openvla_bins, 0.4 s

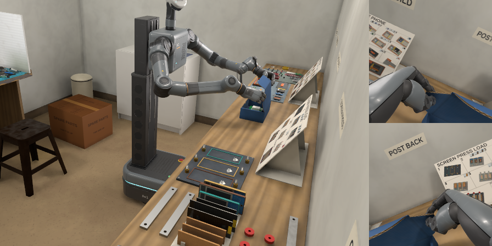R 431 -139 1736, 61 26 75, 66 36 -66, 0, tips 15 42 122, 24 53 125, 6 45 63, -14 43 56. L 544 -241 1974, 3 83 -56, -99 -3 -10, 0, tips 15 -37 123, 24 -50 125, 6 -45 64, -13 -42 57. Base. Camera 1574, 7 -90 -43

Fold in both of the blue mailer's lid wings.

123 124 134 124 180 151 0 128 128 128 128 127 128 128 128 128 128 128 128 119 127 126 131 81 106 1 128 128 128 128 128 128 128 128 128 128 127 127 128 128 128
